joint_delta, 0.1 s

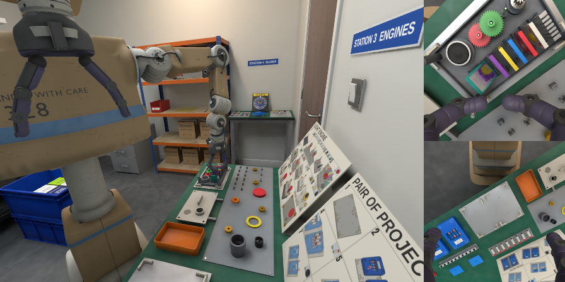R joints 134 -11 -91 85 -84 44 97, 284 10 1228, 0 0 -100, 0 100 0, 126, tips 0 -74 146, 0 74 147. L joints 27 100 -98 122 -20 -21 1, 74 503 849, 1 0 -100, 9 100 0, 15, tips 0 17 130, 0 -15 130. Torso joints 604. Base. Camera 674 -28 1287, -72 60 -34, 66 75 -7

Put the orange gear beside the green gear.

R500501501502500500501500 L553429600496326479602501t500500500i500500500 B500500500
